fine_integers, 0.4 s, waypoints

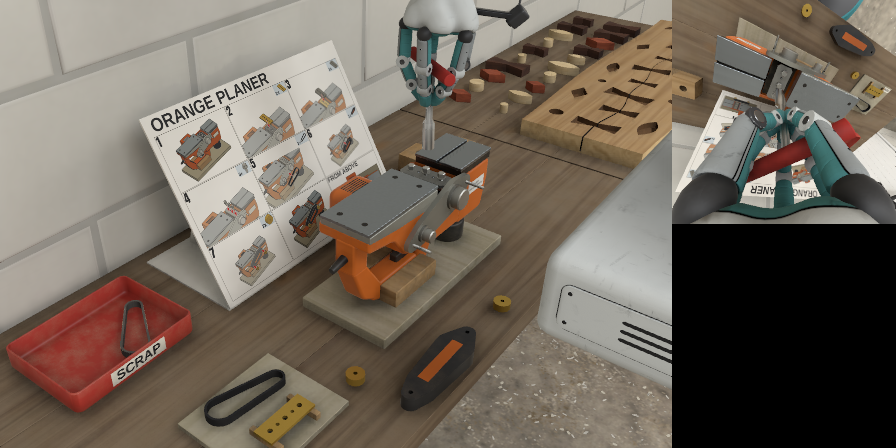R 502 -157 293, 1 11 -99, 50 86 10, 3, tips 0 -10 147, 9 -2 148, 4 8 151, -6 9 146, -10 -3 147. Base. Camera -1 673 698, 53 -65 -54, -78 -63 0
50175,-15727,29282,-8148,-30150,-1667,343,0,-962,14682,850,-235,14794,389,781,15063,-640,871,14627,-1031,-325,14696,0,0,0

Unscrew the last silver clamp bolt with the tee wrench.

50779,-15807,29205,-18978,-24363,-750,2714,0,1246,13235,-1850,366,12793,-2013,-2817,11563,993,-1492,12346,1670,783,12597,3,10,0
